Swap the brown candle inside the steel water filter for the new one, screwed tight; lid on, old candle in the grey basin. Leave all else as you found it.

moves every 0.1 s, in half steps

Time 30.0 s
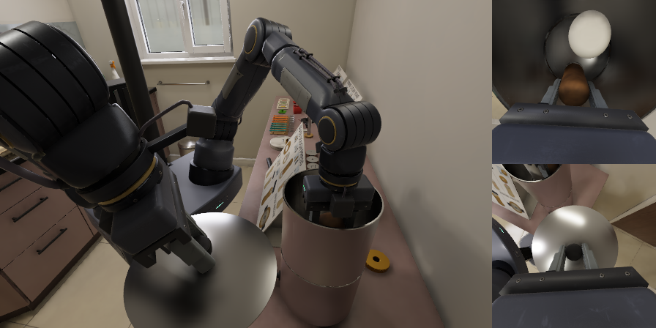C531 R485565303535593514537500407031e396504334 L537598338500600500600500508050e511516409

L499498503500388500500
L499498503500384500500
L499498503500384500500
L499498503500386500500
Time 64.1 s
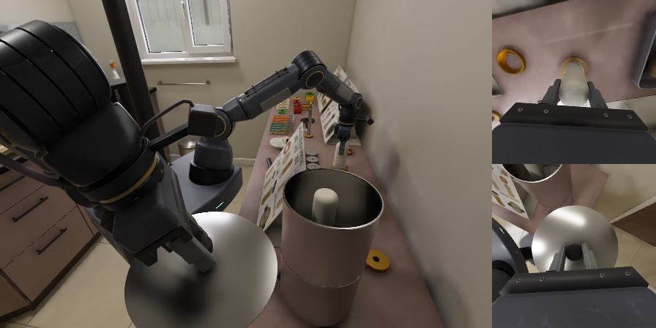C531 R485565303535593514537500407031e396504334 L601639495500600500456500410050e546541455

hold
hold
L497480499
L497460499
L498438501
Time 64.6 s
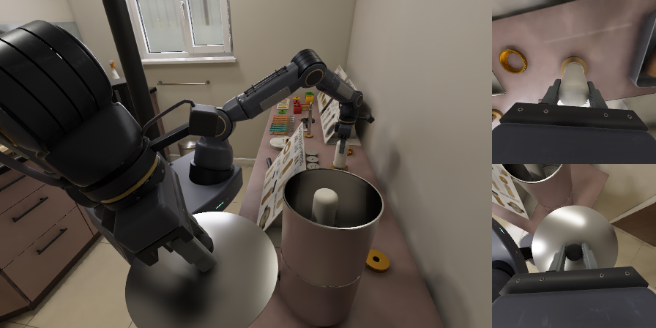C531 R485565303535593514537500407031e396504334 L601636495500600500456500410050e545539455

L497422497
L497410475500504496500
L498406451503508490500
L496410431503510486500
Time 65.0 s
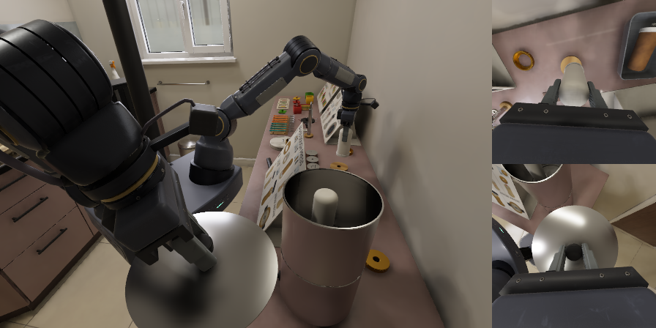C531 R485565303535593514537500407031e396504334 L601619490503600501453502412050e538528451

L496418418502512484500
L494424414502512484500
L494424412503514481500
L492426413502514484500
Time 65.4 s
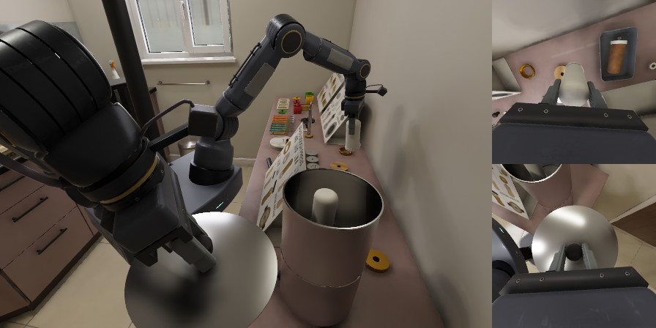C531 R485565303535593514537500407031e396504334 L601603472516599503446511416050e524514445

L491426411502514484500
L488428410501514487500
L484430410498514490500
L482430410496514491500
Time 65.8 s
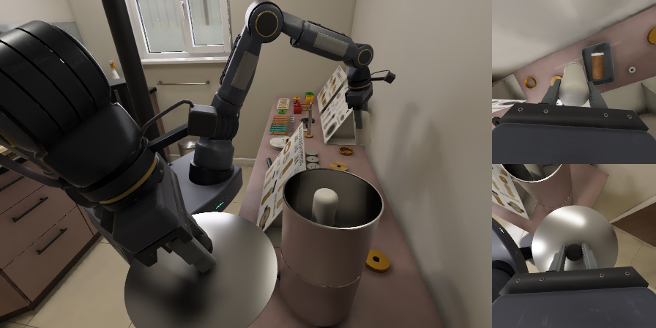C531 R485565303535593514537500407031e396504334 L598588453526597501439517422050e510505443

L478432410496516491500
L475434409499516492500
L472436408497516493500
L470438407498516494500
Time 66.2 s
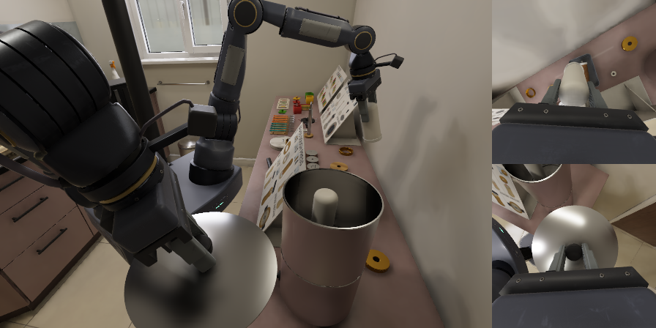C531 R485565303535593514537500407031e396504334 L593574433532595496432520429050e499500445

L465440406497518497500
L464442407497518499500
L460446408497518499500
L457450405497518499500
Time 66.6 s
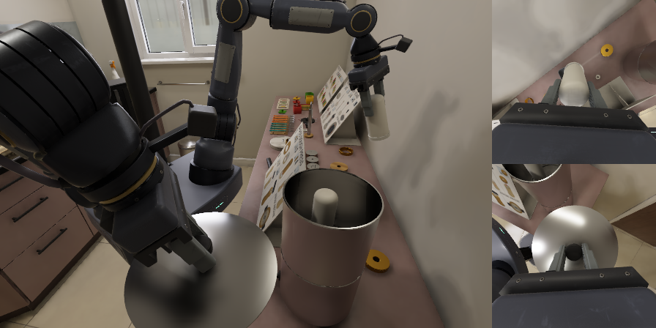C531 R485565303535593514537500407031e396504334 L586562413532594490424520439050e493498445

L453454407496518501500
L451458408497518503500
L447462407499520503500e485500467
L441466405499520503500
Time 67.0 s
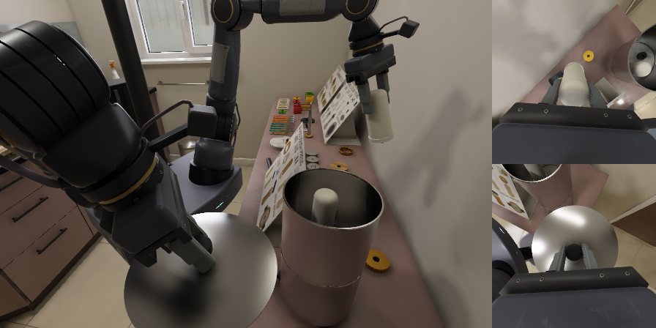C531 R485565303535593514537500407031e396504334 L576553393529595485416518449050e490498440

L437470404499520503500
L435476410500520504500
L433482410500520504500
L429488412500522504500
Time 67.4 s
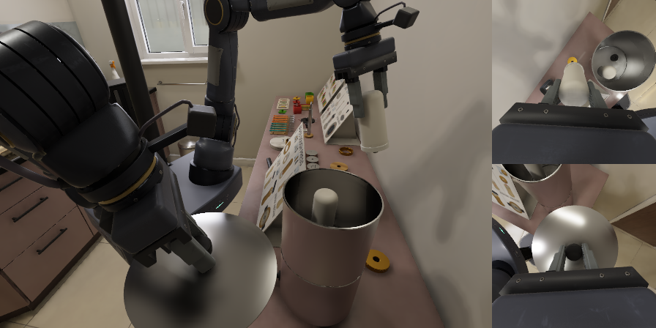C531 R485565303535593514537500407031e396505334 L562548373524595481409515463050e487498433

L428494414500522504500
L422502415500520506500
L423506418501518504500
L426510426501518504500
